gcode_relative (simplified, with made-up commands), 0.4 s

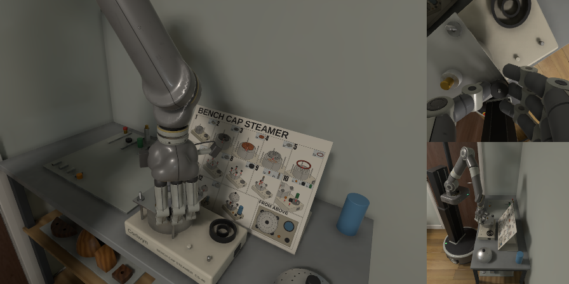R 472 -99 941, -1 0 -100, -25 -97 0, 22, tips 0 -21 175, 30 15 176, 0 24 178, -30 14 176. Base. Camera 282 -511 1342, 51 73 -45, 84 -54 7

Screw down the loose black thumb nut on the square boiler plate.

G91 G1 X1.4 Y-0.1 Z-0.1 A0.1 B-0.1 C-33.5 S7.9
M100 (thumb) 0.0 -5.6 1.6
M100 (index) 0.0 3.7 1.4
M100 (middle) 0.0 2.9 0.8
M100 (ring) 0.0 2.5 0.9
